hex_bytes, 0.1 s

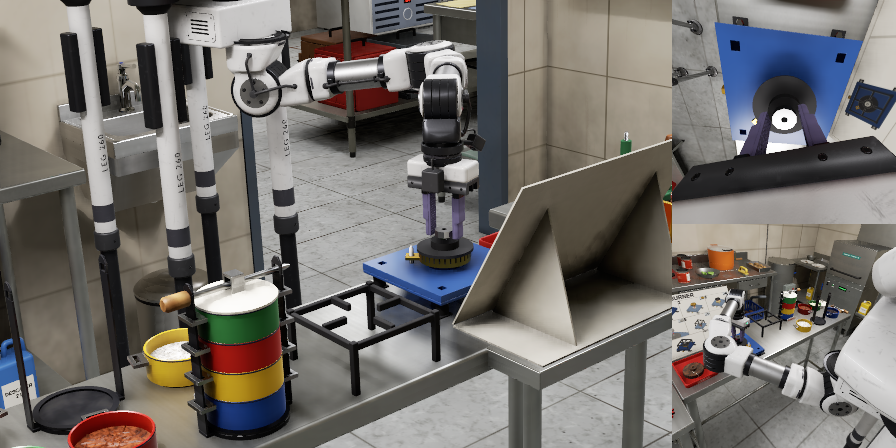R 147 654 1772, 0 100 -1, 83 -1 -56, 40. Camera 760, -2 34 94, 100 5 0

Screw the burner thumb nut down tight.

7FE7FB8008038067F1A36
